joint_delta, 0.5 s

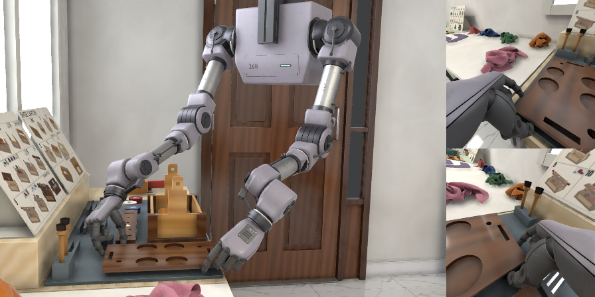R joints 32 -6 40 11 -34 10, 635 -157 28, 1 36 -93, 99 -14 -4, 37, tips 15 11 124, 24 82 126, 5 44 74, -11 40 66, -27 38 60. L joints 16 -4 64 28 -44 4, 559 130 26, -1 -56 -83, -99 -10 7, 36, tips 15 -11 124, 24 -81 126, 5 -44 74, -11 -40 66, -27 -38 60. Torso joints 584. Base. Camera 1434 746 438, -82 -56 -12, -57 82 2

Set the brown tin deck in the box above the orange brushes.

R493489508481500514499t501502500i500500500m500500500r500500501l500500501 L506489492488504505501t500500500i500500500m500501500r500500501l500500501 B500500500
